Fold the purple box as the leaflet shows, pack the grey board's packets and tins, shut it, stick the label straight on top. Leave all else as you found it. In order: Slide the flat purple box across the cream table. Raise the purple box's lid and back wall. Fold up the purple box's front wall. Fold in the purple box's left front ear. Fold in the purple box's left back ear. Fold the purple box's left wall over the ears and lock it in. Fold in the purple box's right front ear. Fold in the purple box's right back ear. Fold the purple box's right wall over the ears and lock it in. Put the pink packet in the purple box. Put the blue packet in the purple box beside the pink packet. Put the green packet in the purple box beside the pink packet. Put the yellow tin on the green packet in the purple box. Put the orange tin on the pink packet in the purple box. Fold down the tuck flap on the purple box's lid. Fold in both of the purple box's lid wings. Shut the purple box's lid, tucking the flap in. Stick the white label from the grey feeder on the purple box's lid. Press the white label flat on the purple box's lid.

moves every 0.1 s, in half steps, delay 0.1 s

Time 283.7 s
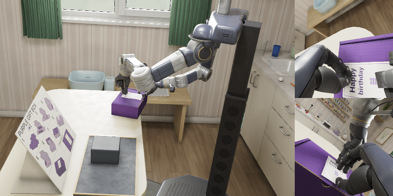C525 R507703692440579509421439508014t515532624i524561625m507562625r490540566l478539559e599689749 L483706699505599485532484407000t514460624i523452625m506451624r490458560l478460555e503650605

R500500494499500493500
R501500493499500493500 Li501499500
R500502494500500494500
R497502494500500497500
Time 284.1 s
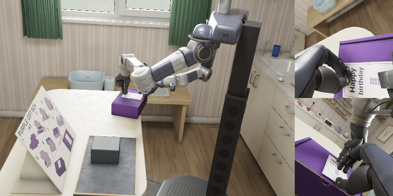C525 R508703692442581508419442508014t515532624i524561625m507562625r490540566l478539559e599689749 L483706699505599485532484407000t514460624i523452625m506451624r490458560l478460555e503650605

hold
hold
hold
R510500493 L497500494
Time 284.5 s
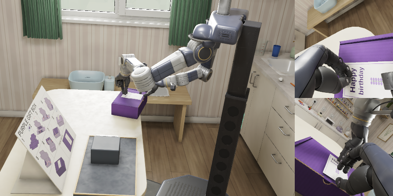C525 R509703691444582508418443509014t515532624i524561625m507562625r490540566l478539560e599689749 L483706699505599485532484407000t514460624i524452624m506451624r490458560l478460555e503650605

R528502489500502503500 L497484494
R533510487501504507500e470484541 L497472497i499501500
R531518486501508513500e463484534 L503472497
R530526484503510517500e465488518 L524488487
